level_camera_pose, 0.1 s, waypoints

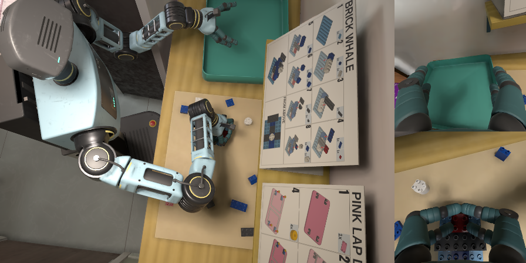R 115 1091 239, 50 84 -21, -38 -1 -92, 0, tips 19 -5 109, 19 8 109, -19 18 109, -19 -19 109. L 114 871 596, 87 47 17, 4 28 -96, 112, tips 19 66 131, 19 -66 131, -19 -66 131, -19 66 131. Base. Camera 1147, -1 97 23, 100 1 0
R529773310550584479462499408000t500500500i500500500m500500500r500500500 L529718399587547517504528404112t500500500i500500500m500500500r500500500 B500500500

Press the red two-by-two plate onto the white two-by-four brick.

R528774310550584479461500408000t500502500i500499499m500498498r500503499
